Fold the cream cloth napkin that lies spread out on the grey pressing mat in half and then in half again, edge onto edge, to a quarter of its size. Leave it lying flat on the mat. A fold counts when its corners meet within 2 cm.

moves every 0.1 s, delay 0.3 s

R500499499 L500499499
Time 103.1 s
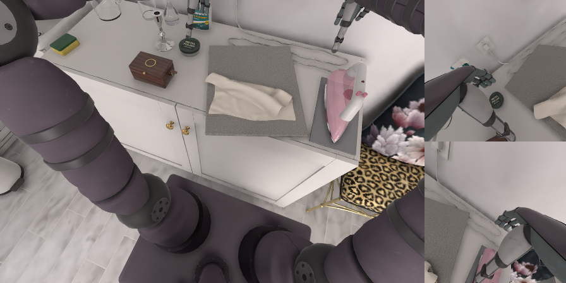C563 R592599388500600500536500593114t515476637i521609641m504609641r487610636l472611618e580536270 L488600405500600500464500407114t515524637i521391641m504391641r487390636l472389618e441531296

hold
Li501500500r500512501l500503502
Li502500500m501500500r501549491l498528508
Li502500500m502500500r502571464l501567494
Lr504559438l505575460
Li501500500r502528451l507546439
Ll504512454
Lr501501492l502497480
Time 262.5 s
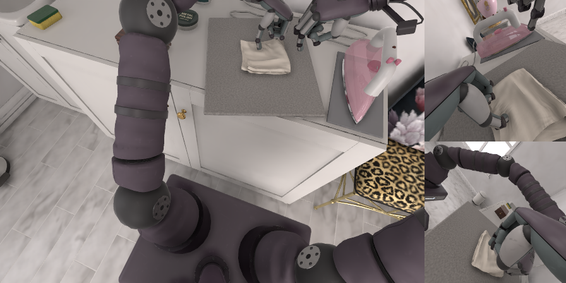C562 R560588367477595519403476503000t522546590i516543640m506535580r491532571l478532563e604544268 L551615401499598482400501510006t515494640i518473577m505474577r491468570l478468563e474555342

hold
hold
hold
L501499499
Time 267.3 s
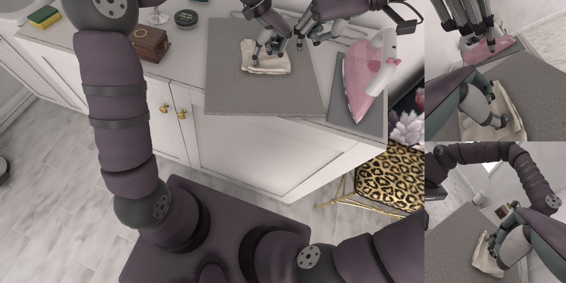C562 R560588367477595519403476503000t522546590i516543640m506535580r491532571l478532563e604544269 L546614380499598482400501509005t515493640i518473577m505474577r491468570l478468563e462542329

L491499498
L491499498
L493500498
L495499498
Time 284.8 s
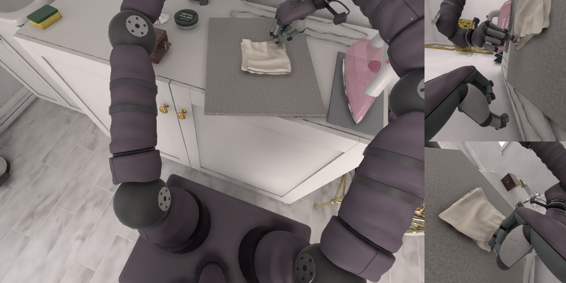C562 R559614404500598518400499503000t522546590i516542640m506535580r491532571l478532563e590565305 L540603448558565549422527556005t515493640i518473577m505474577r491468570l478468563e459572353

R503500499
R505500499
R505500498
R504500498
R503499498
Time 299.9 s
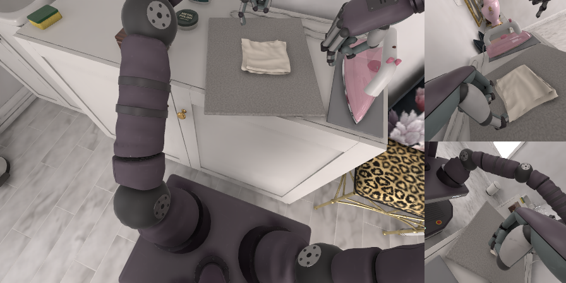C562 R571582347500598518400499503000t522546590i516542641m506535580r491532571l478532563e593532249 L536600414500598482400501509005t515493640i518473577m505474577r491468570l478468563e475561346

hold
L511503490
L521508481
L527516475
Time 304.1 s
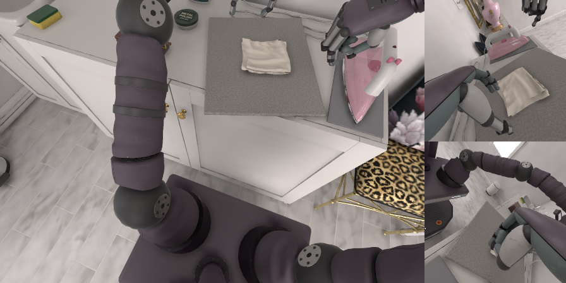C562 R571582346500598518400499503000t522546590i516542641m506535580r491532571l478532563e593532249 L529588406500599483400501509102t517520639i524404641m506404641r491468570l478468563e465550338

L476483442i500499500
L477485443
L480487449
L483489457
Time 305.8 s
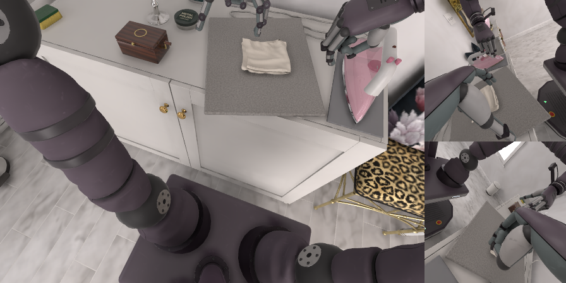C562 R572582347500598518400499503000t522546601i515553643m506535587r491531573l478531564e593532249 L511574365500599483400501509114t515525637i523390640m506391640r491468570l478468563e444529301

Rt498466499i505520495m500544511r497564523l495578524
Rt499486496m500521501r500536503l501549500
Rm500511500r501516499l503518494
Rl502508496
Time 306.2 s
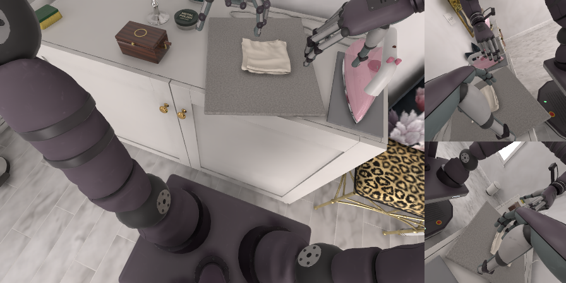C562 R571582347500598518400499503107t516480639i520606641m504598640r487595637l469589626e593532249 L511574365500599483400501509114t515525637i523390640m506391640r491468570l478468563e444529301

hold
Rt500499500
hold
hold
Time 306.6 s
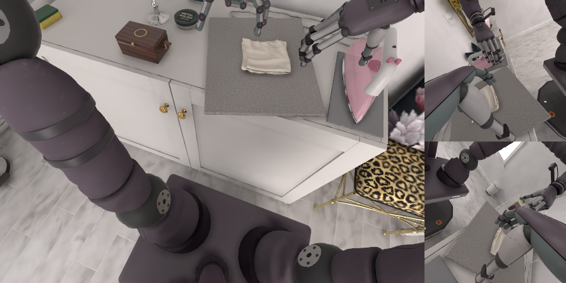C562 R572582347500598518400499503114t515476637i521610640m504609640r488610636l472611618e593532249 L511574365500599483400501509114t515525637i523390640m506391640r491468570l478468563e444529301

hold
hold
hold
hold
hold
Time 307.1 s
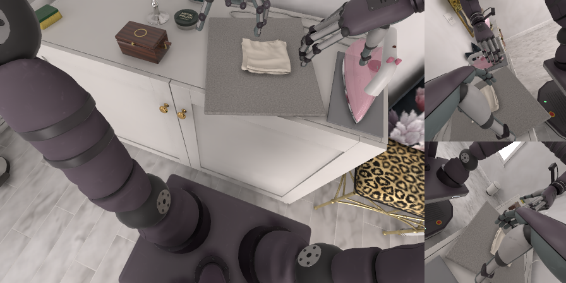C562 R572582347500598518400499503114t515475637i521610640m504609640r488610636l472611618e593532249 L511574365500599483400501509114t515525637i523390640m506391640r491468570l478468563e444529301

hold
hold
hold
hold
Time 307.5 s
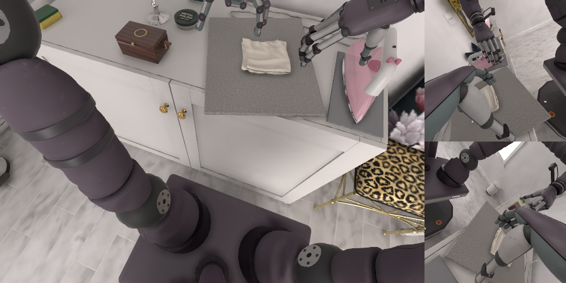C562 R572582347500598518400499503114t515475637i521610640m504609640r488610636l472611618e593532249 L511574365500599483400501509114t515525637i523390640m506391640r491468570l478468563e444529301

hold
hold
hold
hold
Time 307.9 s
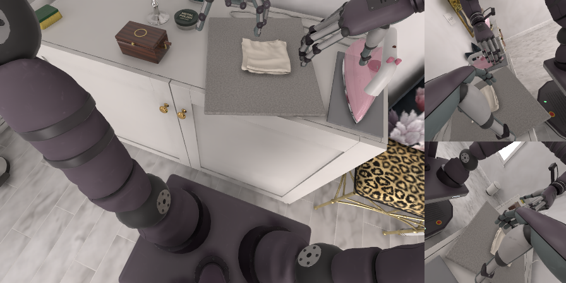C562 R572582347500598518400499503114t515475637i521610640m504609640r488610636l472611618e593532249 L511574365500599483400501509114t515525637i523390640m506391640r491468570l478468563e444529301

done
